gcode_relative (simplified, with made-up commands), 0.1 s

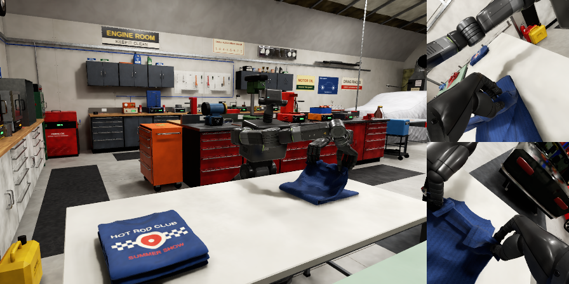R 595 47 948, 0 -10 -99, -1 99 -10, 3, tips 16 33 125, 21 52 126, 8 51 126, -13 49 122, -28 49 109. L 403 45 949, 0 -19 -98, -1 98 -19, 3, tips 15 -36 124, 24 -55 126, 4 -53 126, -13 -49 123, -27 -49 110. Base. Camera 1445 -1106 1287, -88 45 -16, 45 89 1

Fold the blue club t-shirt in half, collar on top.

T1 G91 G1 X0.0 Y4.3 Z-8.0 A0.0 B0.0 C0.0 S0.0
T2 G91 G1 X0.0 Y4.9 Z-7.9 A-0.2 B-0.2 C0.0 S0.0
